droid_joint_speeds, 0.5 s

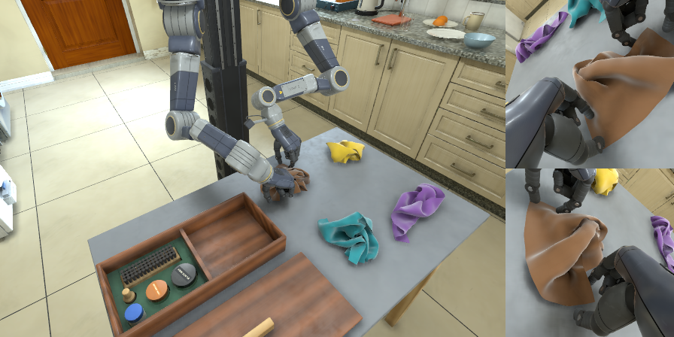R joints 38 29 -48 74 57 -86 -77, 469 -143 21, 0 0 -100, 9 100 0, 22, tips 15 21 124, 15 72 125, 6 43 74, -10 40 67, -22 39 60. L joints 10 36 -99 96 0 -99 103, 355 -26 20, 0 0 -100, -97 -25 0, 15, tips 15 -25 124, 15 -68 125, 6 -44 74, -10 -40 66, -22 -39 60. Torso joints 635. Base. Camera 954 -519 654, -65 39 -65, 53 85 -3

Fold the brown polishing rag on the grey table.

[-0.01, 0.00, 0.00, -0.03, 0.00, 0.02, -0.02, 0.79, 0.000, 0.004, 0.000, 0.000, -0.005, 0.000, 0.000, 0.000, 0.000, 0.000, 0.000, 0.000, 0.000, 0.000, 0.000, 0.01, -0.02, -0.02, -0.04, -0.02, 0.04, 0.01, 0.85, 0.000, -0.004, 0.000, -0.001, 0.004, 0.000, 0.000, 0.000, 0.000, 0.000, 0.000, 0.000, 0.000, 0.000, 0.000, 0.000, 0.000, 0.000, 0.000]
